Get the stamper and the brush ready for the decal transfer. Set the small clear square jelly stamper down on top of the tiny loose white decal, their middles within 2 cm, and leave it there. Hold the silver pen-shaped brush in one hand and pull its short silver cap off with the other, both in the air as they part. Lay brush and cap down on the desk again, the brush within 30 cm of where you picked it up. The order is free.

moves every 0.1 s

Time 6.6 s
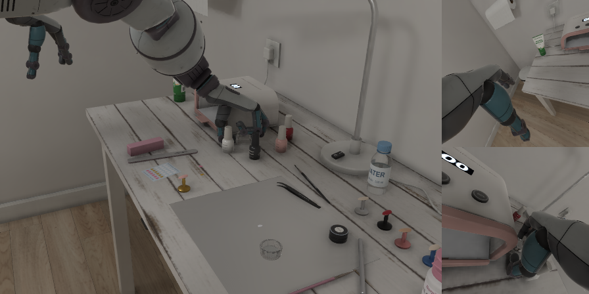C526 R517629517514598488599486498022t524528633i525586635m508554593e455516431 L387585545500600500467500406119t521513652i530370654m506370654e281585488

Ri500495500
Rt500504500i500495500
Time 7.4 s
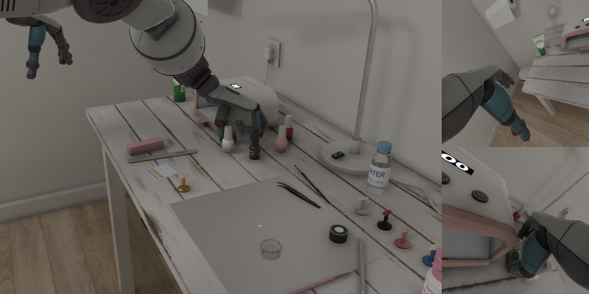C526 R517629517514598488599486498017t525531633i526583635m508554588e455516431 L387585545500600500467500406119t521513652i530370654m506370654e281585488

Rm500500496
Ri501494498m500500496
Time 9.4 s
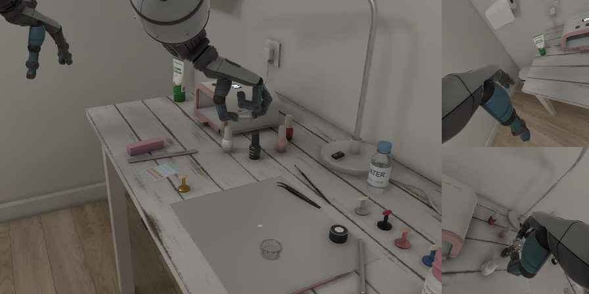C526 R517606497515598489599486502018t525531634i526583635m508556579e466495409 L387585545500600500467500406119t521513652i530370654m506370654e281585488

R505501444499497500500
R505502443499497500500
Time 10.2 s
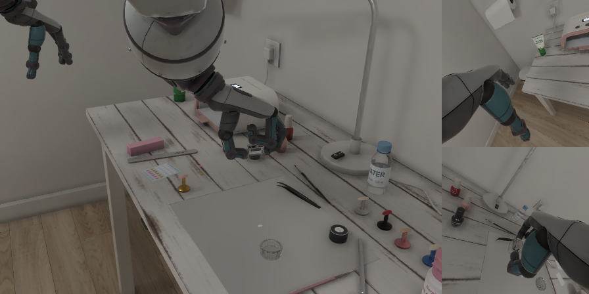C526 R520607450516598490598485511018t525531634i526583635m508556579e478496357 L387585545500600500467500406119t521513652i530370654m506370654e281585488

R504503450
R504505455499498501500
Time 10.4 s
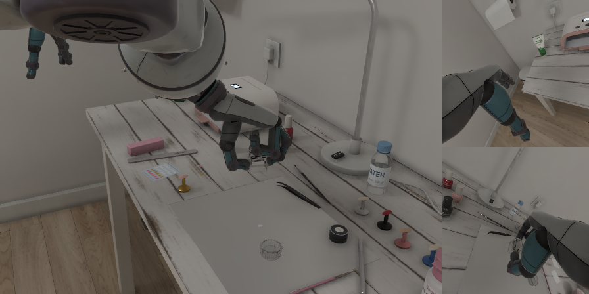C526 R520607440515598490598486512018t525531634i526583635m508556579e478505341 L387585545500600500467500406119t521513652i530370654m506370654e281585488

R503507461500498500500
R503514464500498500500
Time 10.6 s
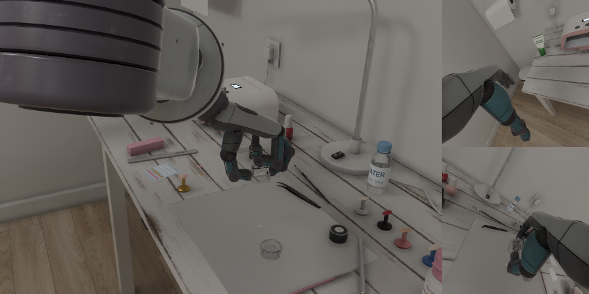C526 R520609432516598491598486514018t525531634i526583635m508556579e476516328 L387585545500600500467500406119t521513652i530370654m506370654e281585488

R503525467e486545459
R503529473499499500500e490526476
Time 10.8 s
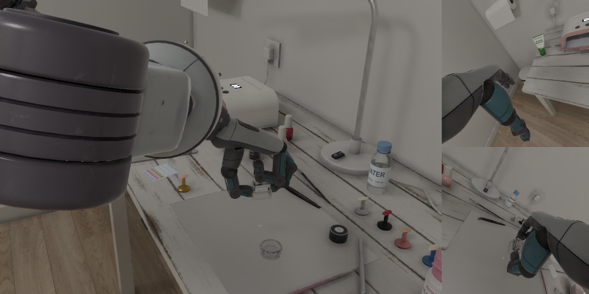C526 R521615426515598491598486515018t525531634i526583635m508556579e473526319 L387585545500600500467500406119t521513652i530370654m506370654e281585488

R502523483
R501514492
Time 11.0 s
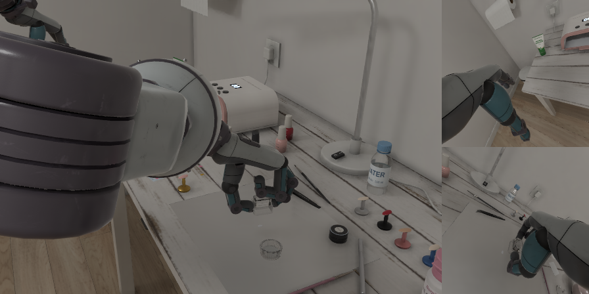C526 R521619423515598490598486515018t525531634i526583635m508556579e472529316 L387585545500600500467500406119t521513652i530370654m506370654e281585488

hold
R500502499
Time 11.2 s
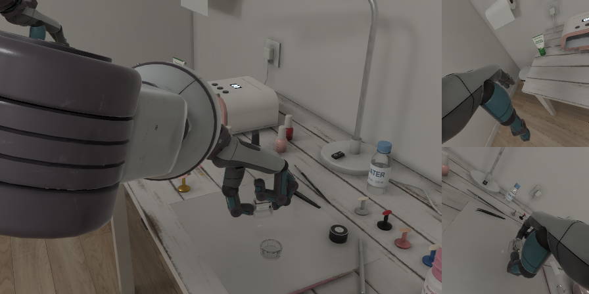C526 R521620422516598490598486515018t525531634i526583635m508556579e472529316 L387585545500600500467500406119t521513652i530370654m506370654e281585488

hold
hold
R500504502
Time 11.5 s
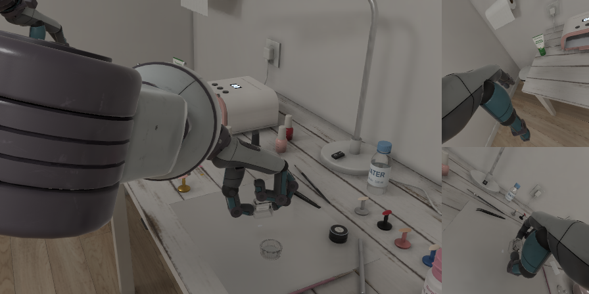C526 R521620422516598490598486515018t525531634i526583635m508556579e472529316 L387585545500600500467500406119t521513652i530370654m506370654e281585488

R499508505
R498513507
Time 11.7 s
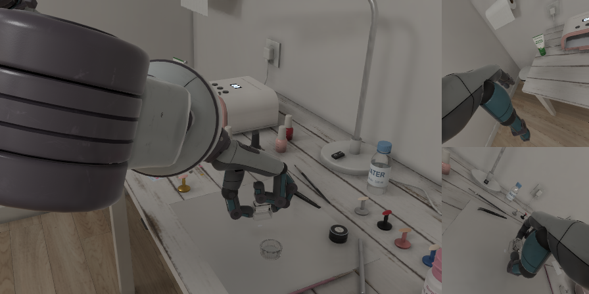C526 R521622423516598490598486515018t525531634i526583635m508556579e473527318 L387585545500600500467500406119t521513652i530370654m506370654e281585488

R497515508
R498514505
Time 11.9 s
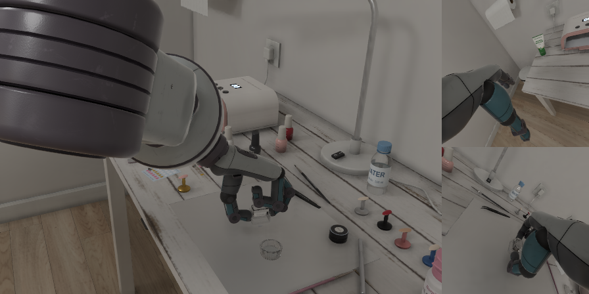C526 R520626425516598490598486515018t525531634i526583635m508556579e475521324 L387585545500600500467500406119t521513652i530370654m506370654e281585488

R499511502
R500508500
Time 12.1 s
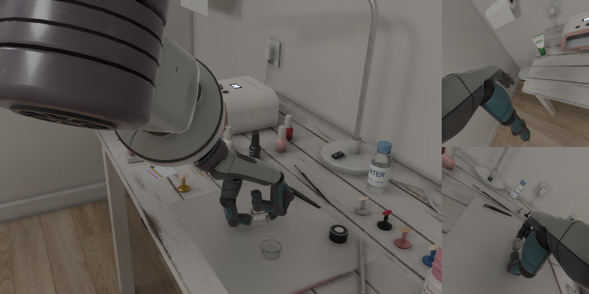C526 R520628425516598490598486515018t525531634i526583635m508556579e476517328 L387585545500600500467500406119t521513652i530370654m506370654e281585488

R500505500
R500502500
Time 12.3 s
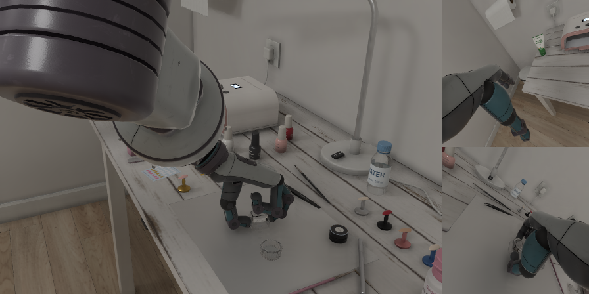C526 R520629425516598490598486515018t525531634i526583635m508556579e477516329 L387585545500600500467500406119t521513652i530370654m506370654e281585488

hold
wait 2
Rt500502499i500497499
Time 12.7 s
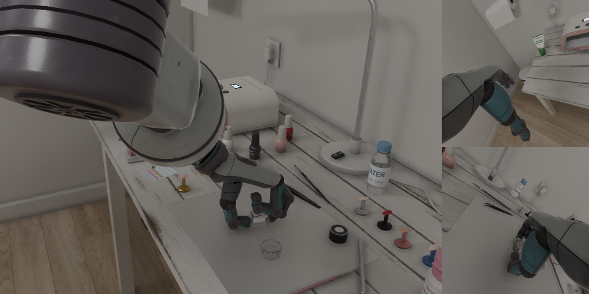C526 R520629425515598490598486515018t525531633i526583635m508556579e477516329 L387585545500600500467500406119t521513652i530370654m506370654e281585488

Rt500501500i500499500
Rt500499500i500501500
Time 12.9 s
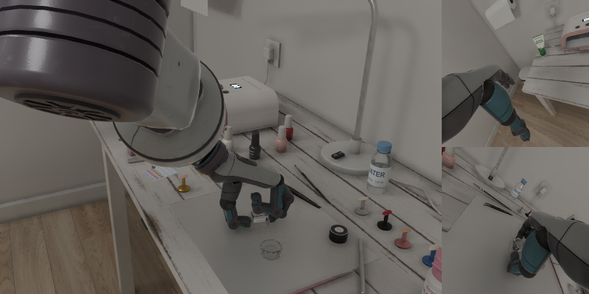C526 R520629425515598490598486515018t525531634i526584636m508556579e477516329 L387585545500600500467500406119t521513652i530370654m506370654e281585488

hold
Rt500498500i500501500
